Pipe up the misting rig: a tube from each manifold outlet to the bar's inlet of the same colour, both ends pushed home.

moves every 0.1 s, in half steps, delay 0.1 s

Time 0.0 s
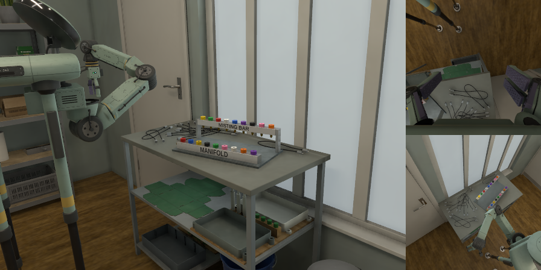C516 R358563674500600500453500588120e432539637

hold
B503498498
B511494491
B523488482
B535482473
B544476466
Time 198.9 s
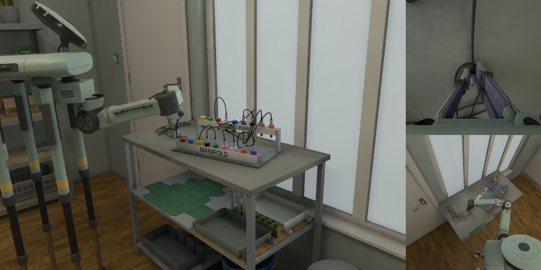C516 R455624691499600500421499439011e458564601

R502476500497494495500
R504448499492486492500
R514414493486474482500
R525394483480462474500e480428522
R534380478477454468500e474422514
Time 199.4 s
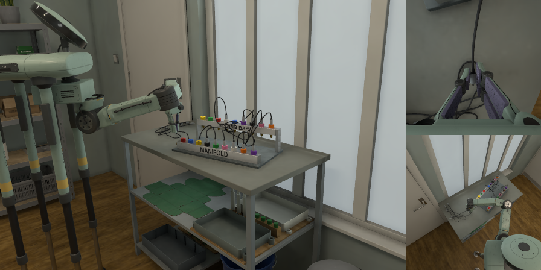C516 R457611690509599493430502429011e456553605

R540378471478450464500e467422498
R547380466479446458500e464426477
R551388459482444454500e462438454
R554406456487444452500e465462425
R561422451490440448500e481510403
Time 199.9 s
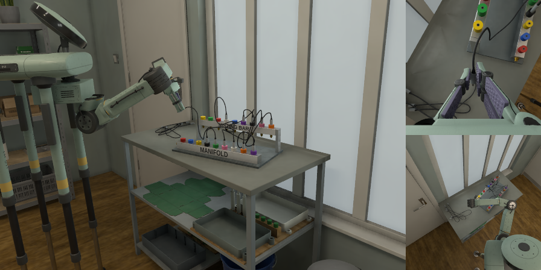C516 R467583683544589489467504406011e449538600

R565448446495436443500e486552371
R568474441502434443500e473582341
R564492442509436445500
R562500441516434444500
R557508442521436448500
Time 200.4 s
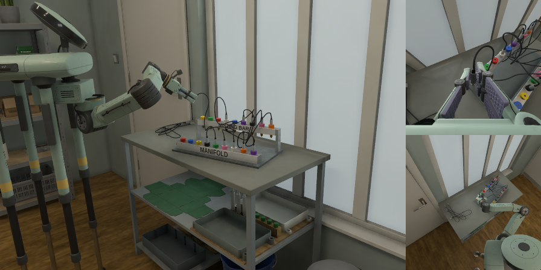C516 R484570668579557524526504404011e441552565

R552512447524440452500
R543528457527444457500e387672415
R536548463529448464500e397642448
R528558478527460474500e432596477
R525556498521472482500
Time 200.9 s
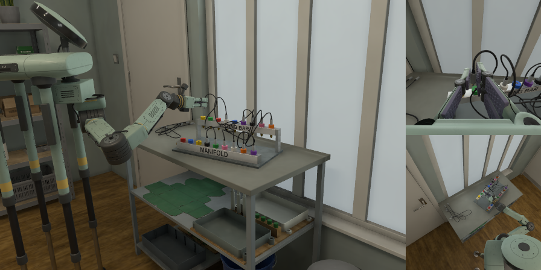C516 R496576656568513572573500431011e414596535

R523542516512484493500
R523522524
R515506522500500500500
R509502515
hold
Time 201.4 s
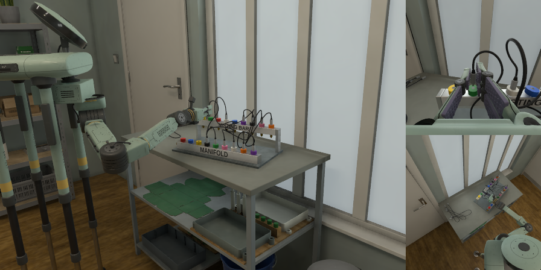C516 R502585659558500581581500442011e414602537

R502500500
hold
hold
hold
R500506502500500498500
R500512502499500496500
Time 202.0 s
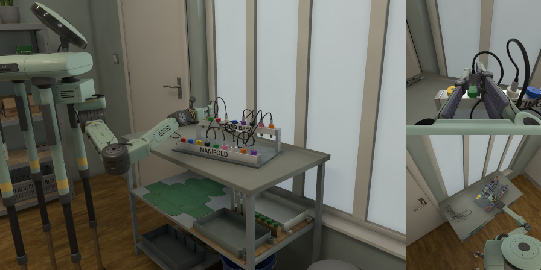C516 R503585659559500581581499442011e415603538

R500516502
R500514500
R500514500
R500518500500500502500
R502526500497500505500
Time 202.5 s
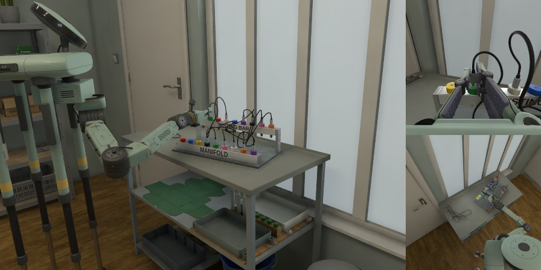C516 R502588659559498581581497441011e414607538

R504532501492500506500
R506538501492500508500
R506542501491502512500
R508542502489502512500
R506540501489500510500
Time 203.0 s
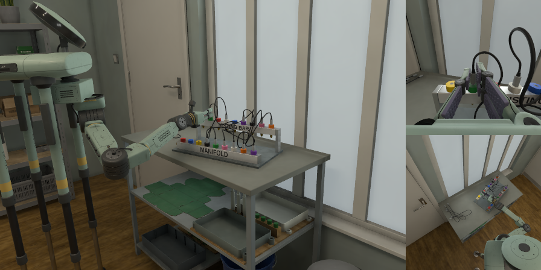C516 R503589659559499581581498441011e414608539

R504528501494500507500
R502516500497500505500
R502506500498500501500
R500500500500500500500
R498498500
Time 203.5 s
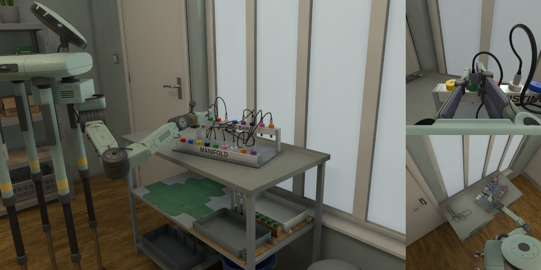C516 R503589659558499581581498442011e414608538

hold
hold
R502508500498500501500
R502518500495500503500
R504528501495500505500e503484497
R506532501494500507500e503484497
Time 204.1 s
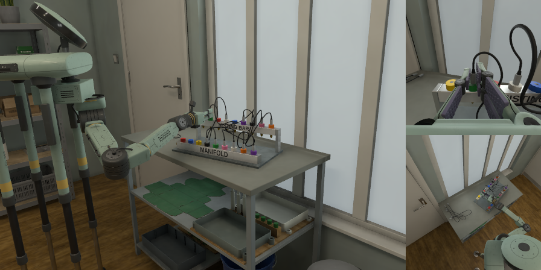C516 R503589659558499581581498442011e414608538

R504520501495500505500e502490499
R500506500498500501512e497502497
R500502500e500500500
R500494500500500500500e500496498
Re500492498
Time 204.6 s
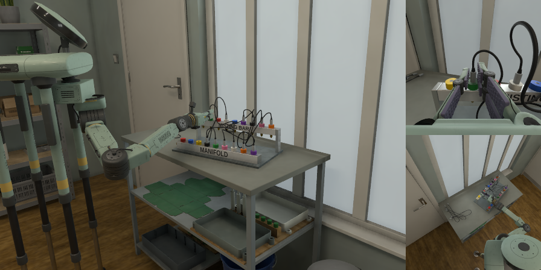C516 R503590659558499581581498442020e414608538

hold
hold
hold
R486490480
R474474465
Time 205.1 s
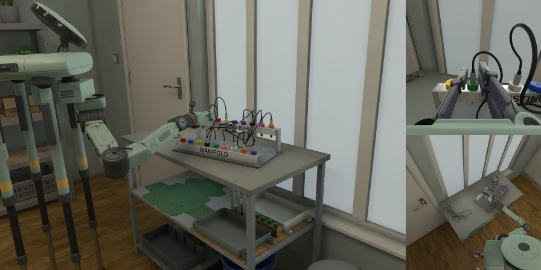C516 R503590659558499581581497442024e414607538

R475436469494500499500
R483404492485500494500e501380480
R486400525462500487500
R480414557443498480500e537320524
R473436578434494476500e537316550
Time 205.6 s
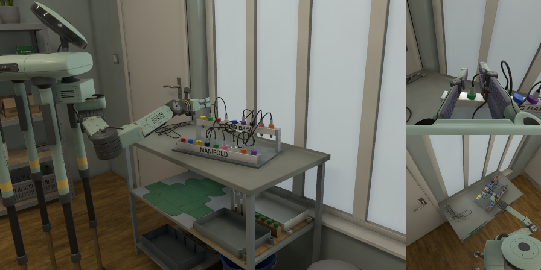C516 R497570658559511580580481444024e414571534

R472456588431488473500e540338572
R473472592429482472500e560394583
R470484596429476472500e585454589
R469498593431472473500e601492599
R470510587432468475500e600508611
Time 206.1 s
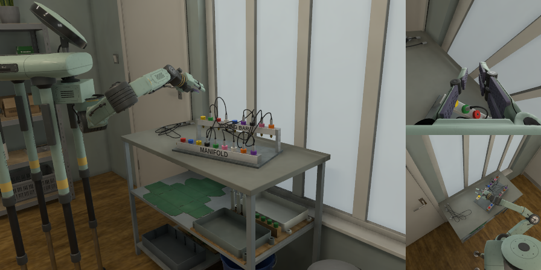C516 R489561682554547570575436485024e432547557

R474520582433462477500e588506618
R473526584433456479500e577502630
R474530582435452480500e564502633
R472532580438448483500e551506634
R473534578440442485500e537504633
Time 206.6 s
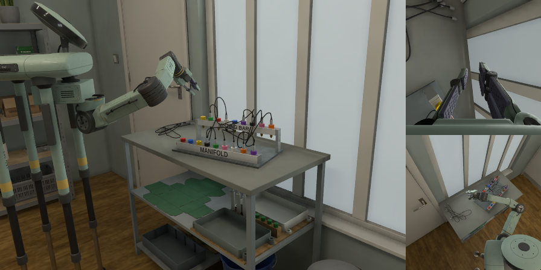C516 R483566702544572554558432545023e449548583

R474536574443440488500e521496625
R474542572447436491500
R477546570450434496500
R479550569455432499500
R479550569460430503500
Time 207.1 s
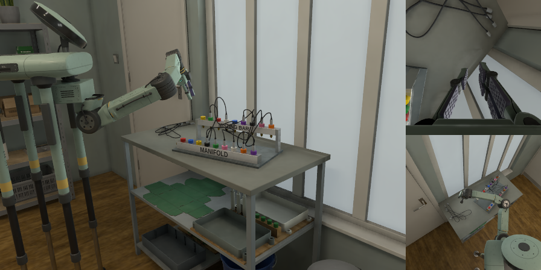C516 R476578723524593528505470595023e454548623

R479554569464428505500
R480558573465428510500
R481560576469430511500
R481564578474434512500
R484570564483452510500
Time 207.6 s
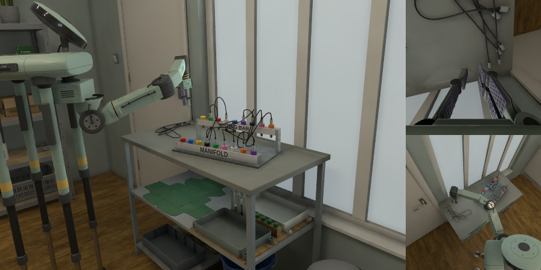C516 R471591741506600508451496587024e448554651

R489568545493474504500
R496556524498490500500
R500542508
R502524500
R502514499500500500500
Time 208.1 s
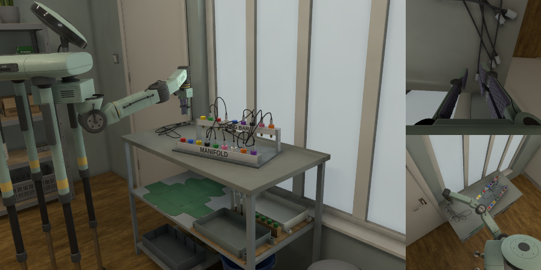C516 R468607751500600500432500573024e441562667

hold
hold
R500500500
hold
hold
B500503500
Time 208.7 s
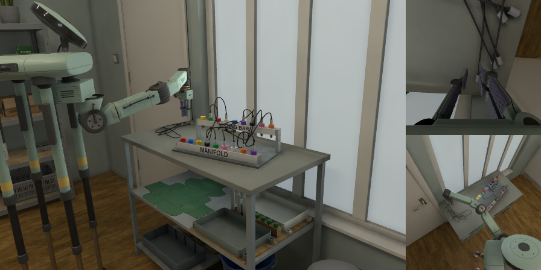C516 R468608751500600500432500573024e442563666

B498510500
B497520500
B495528500
B495531500
B495529500
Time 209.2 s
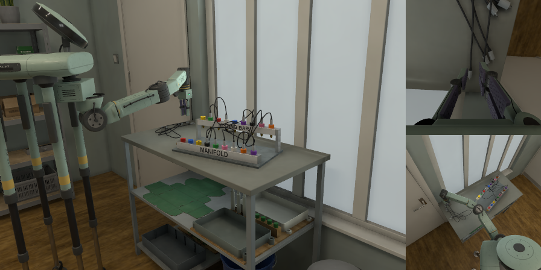C516 R466609760500600500432500573024e440563673

B496523500
B497513500
R500498498
hold
hold
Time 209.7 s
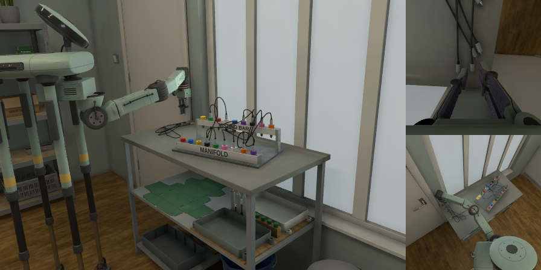C516 R464608768500600500432500573024e438563683

hold
hold
hold
R503538497500498500500
R504572493
R504574493500498500500
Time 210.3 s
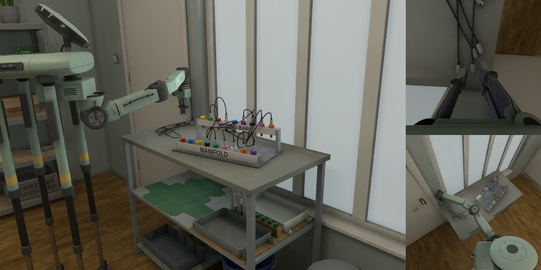C516 R465613767500600500431500572024e440567681

R502552499
R500532500
R500520500
R502520499
R502520499498500500476
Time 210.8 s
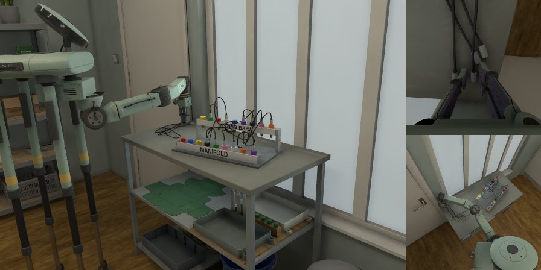C516 R465622767500600500430499572023e441570680

R503520497
hold
hold
hold
hold
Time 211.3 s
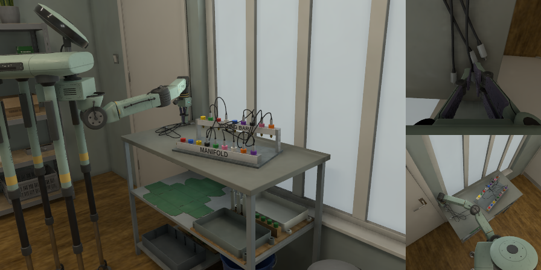C516 R464622768499600501430499572006e441570681

R503520497498500500500
R501518496
hold
hold
hold
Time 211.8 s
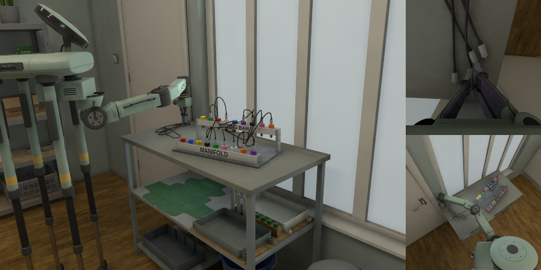C516 R465622767500600501431499572000e441570680

hold
R501518496498500500518
hold
hold
hold
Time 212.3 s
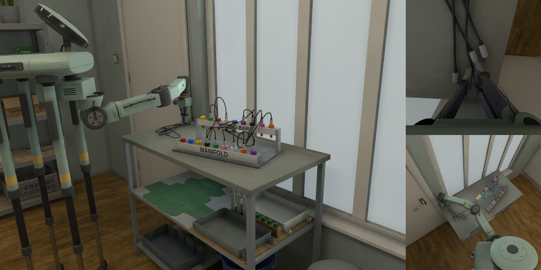C516 R465622767500600501431499572008e441570680

hold
hold
hold
hold
hold
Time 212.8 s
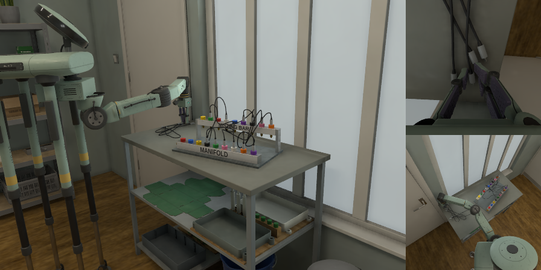C516 R464623767499600501431499572021e441570680

R505500497
R505482497
R502460499
R498442500
R500454500
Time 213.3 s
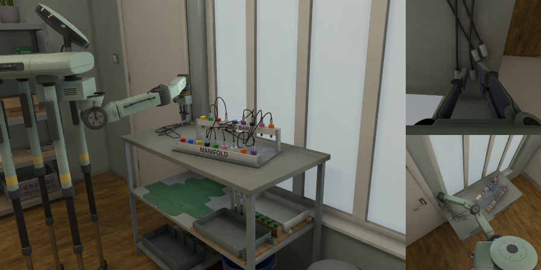C516 R465616767500600500431500572023e440567681

R500474500
R502490500
R500496500
hold
hold
hold
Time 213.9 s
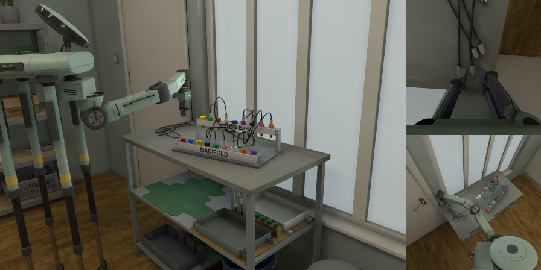C516 R465612767500600500431500572024e439565681

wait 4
R502502500500498500500
R505502503500494500500
R510500509500492500500
R514500512500490500500
R510500509500492500500
R507502504
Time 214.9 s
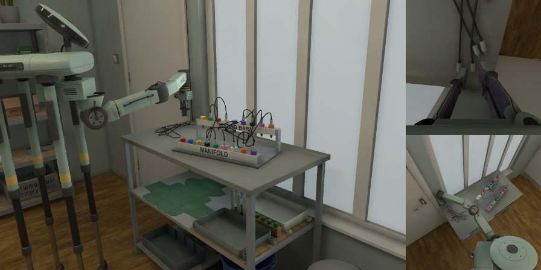C516 R467612768500600500427500568024e437565684

R504502501500498500500
hold
hold
hold
hold
R501522502
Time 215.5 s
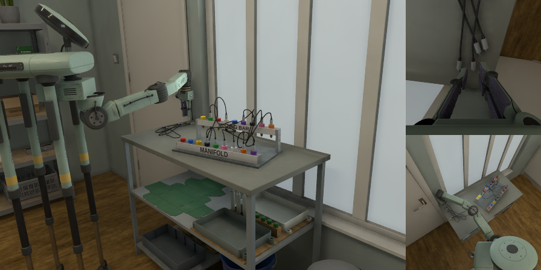C516 R468613769500600500425500566024e437565685

R501544502
R500550502
R500544500
R500530500
R500520500
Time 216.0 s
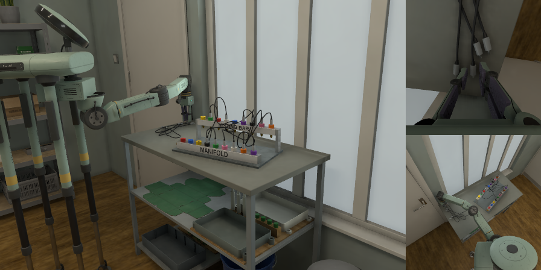C516 R468622769500600500425500566024e438570684

R500510500
R500506500
hold
R500500500500500498476
hold
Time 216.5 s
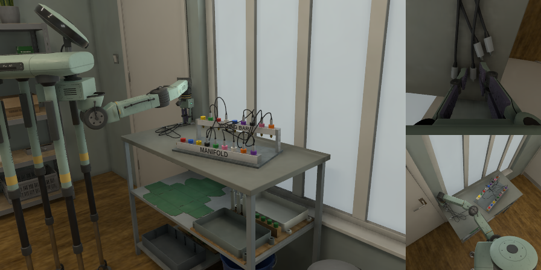C516 R468625769500600500425500566024e439571684

hold
hold
hold
hold
hold
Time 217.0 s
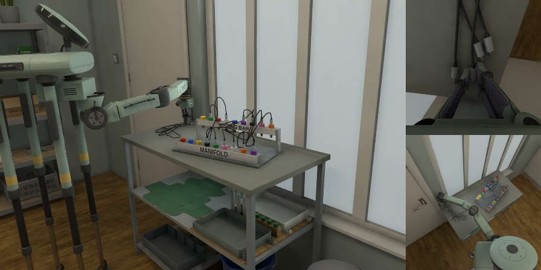C516 R468625769501600500425500566012e439571684

hold
hold
hold
hold
hold
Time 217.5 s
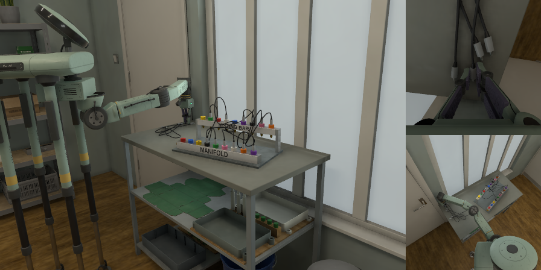C516 R468625769500600500425500566011e439571684

R500490502500500502500
R503480495
R527482467
R551494434
R568500416
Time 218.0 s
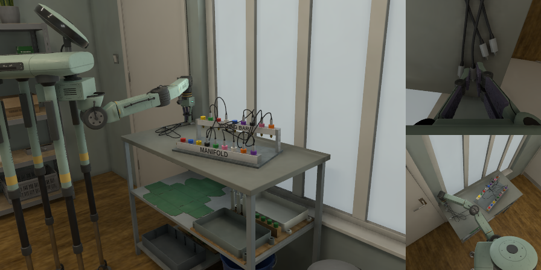C516 R472622765500600500425500566011e440570682

R561502420
R537512449
R513518481
R500514500
hold
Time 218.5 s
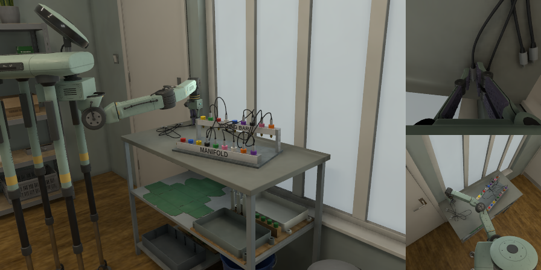C516 R482624751500600500425499566011e448570667

hold
hold
hold
hold
R500500500500500500513
hold
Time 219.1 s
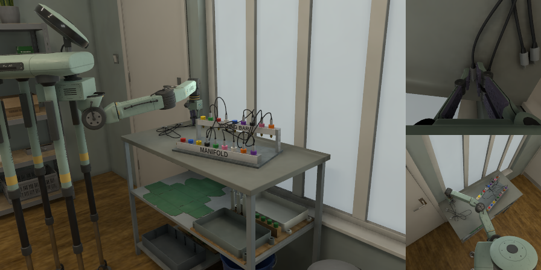C516 R482624751500600500425500566011e448571668

hold
hold
hold
hold
hold
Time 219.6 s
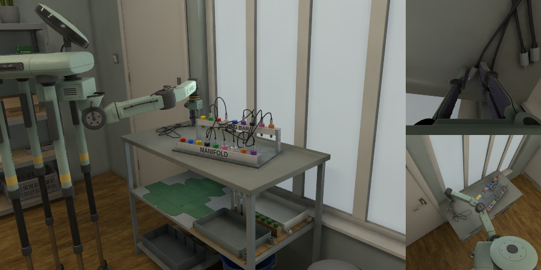C516 R482624751500600500425500566024e448571668

hold
R500486500
R500470500
R500450500
R500444500
R500456500
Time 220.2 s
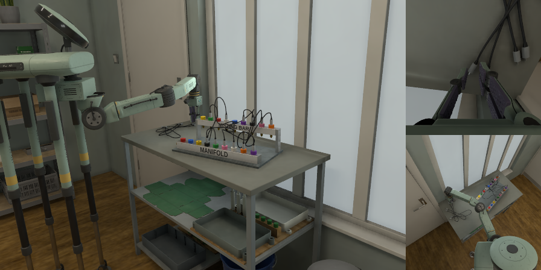C516 R482617751500600500425500566024e447568668

R500476500
hold
R500496500
hold
hold
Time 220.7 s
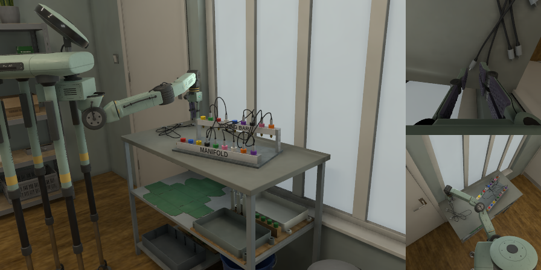C516 R482612751500600500425500566024e446565669

hold
R495506497498528500500
R489512493498558500500
R486516490500572500500
R488518489500564500500
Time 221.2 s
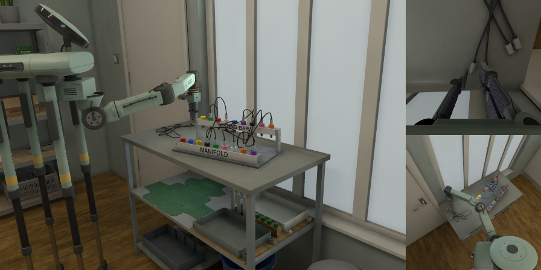C516 R480614750500600499451500587024e448565667

R492522492500542500500
R497530497
R500536500
R500538500
R500532500
